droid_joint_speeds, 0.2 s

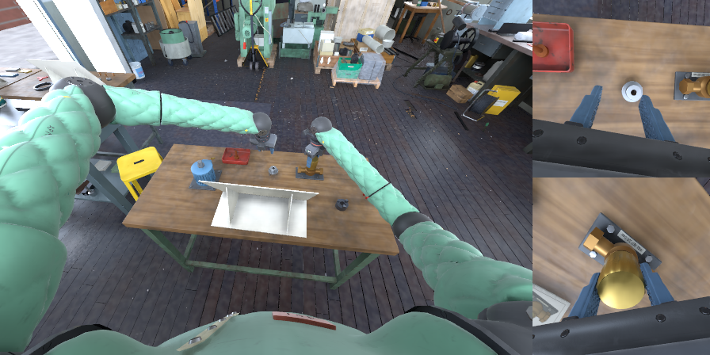R joints 37 29 -35 88 -137 104 167, 836 -274 943, 0 0 -100, 67 -74 0, 53. L joints 89 22 -112 92 -112 55 61, 858 -37 1014, 34 -12 -93, -34 -94 0, 52. Torso joints 883. Head -3 49. Camera 146 -6 1638, 65 -3 -76, -5 -100 0

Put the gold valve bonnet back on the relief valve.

[0.00, 0.00, 0.00, 0.00, 0.00, 0.00, 0.00, 0.40, 0.00, 0.00, 0.00, 0.00, 0.00, 0.00, 0.00, 0.52, 0.000, 0.00, 0.00]
